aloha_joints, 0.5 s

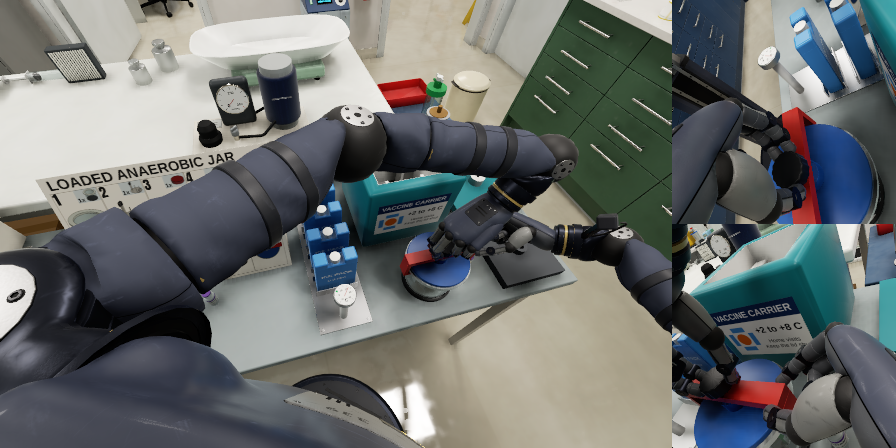R joints 53 41 -71 69 140 -60 -23, 521 -108 134, -57 67 -47, 76 65 0, 11, tips 15 28 124, 15 62 126, 7 45 62, -10 43 56, -22 42 51. L joints 83 -12 -100 49 107 -113 -153, 471 -49 157, 0 0 -100, 81 -59 0, 28, tips 15 -25 124, 23 -68 125, 7 -68 126, -10 -43 56, -22 -42 51. Torso joints 731. Base. Camera 116 30 651, 52 24 -82, 42 -91 0
[1.451, -0.212, -1.744, 0.861, 1.866, -1.967, -2.663, 0.29, 0.015, -0.025, 0.124, 0.023, -0.068, 0.125, 0.007, -0.068, 0.126, -0.010, -0.043, 0.056, -0.022, -0.042, 0.051, 0.932, 0.719, -1.240, 1.205, 2.445, -1.051, -0.408, 0.11, 0.015, 0.028, 0.124, 0.015, 0.062, 0.126, 0.007, 0.045, 0.062, -0.010, 0.043, 0.056, -0.022, 0.042, 0.051, 0.731, 0.000, 0.000, 0.000]

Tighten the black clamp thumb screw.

[1.451, -0.215, -1.746, 0.857, 1.862, -1.969, -2.671, 0.36, 0.015, -0.021, 0.125, 0.023, -0.072, 0.125, 0.007, -0.071, 0.126, -0.011, -0.043, 0.056, -0.021, -0.042, 0.051, 0.932, 0.718, -1.240, 1.203, 2.445, -1.052, -0.409, 0.00, 0.016, 0.037, 0.122, 0.016, 0.053, 0.123, 0.007, 0.045, 0.062, -0.010, 0.043, 0.056, -0.022, 0.042, 0.051, 0.731, 0.000, 0.000, 0.000]
